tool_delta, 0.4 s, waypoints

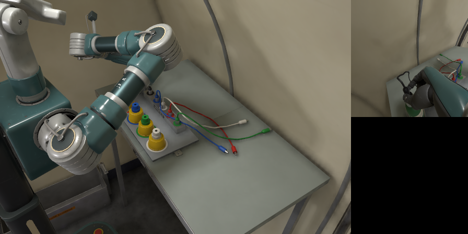R -160 602 1026, 21 61 76, 97 -5 -23, 1, tips 15 36 125, 15 60 126, 7 44 64, -9 41 58, -20 38 54. Base. Camera 794, 0 67 74, 100 0 0

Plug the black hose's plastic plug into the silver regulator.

R496499502500500500499t501515495i503483494m500500500r500500500l500500500 B500500500
